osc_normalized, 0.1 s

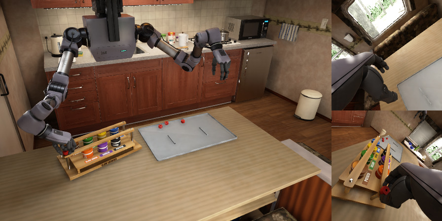R 549 -377 965, 1 0 -100, 0 100 0, 20, tips 15 27 124, 22 63 125, 5 62 124, -11 40 66, -27 38 59. L 539 459 1214, 0 0 -100, -100 -1 0, 66, tips 15 -6 125, 24 -88 125, 5 -87 126, -11 -40 66, -27 -38 59. Base. Camera 1556 -330 1673, -80 37 -48, 42 91 1

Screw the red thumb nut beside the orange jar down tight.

[0.000, 0.000, 0.000, 0.000, 0.000, 0.000, 0.94, 0.000, 0.020, -0.015, 0.000, -0.015, -0.010, 0.000, -0.016, -0.010, 0.000, 0.000, 0.000, 0.000, 0.000, -0.008, 0.000, 0.000, 0.000, 0.000, 0.000, 0.000, -0.38, 0.000, 0.000, 0.000, 0.000, 0.000, 0.000, 0.000, 0.000, 0.000, 0.000, 0.000, 0.000, 0.000, 0.000, 0.000, 0.000, 0.000, 0.000]
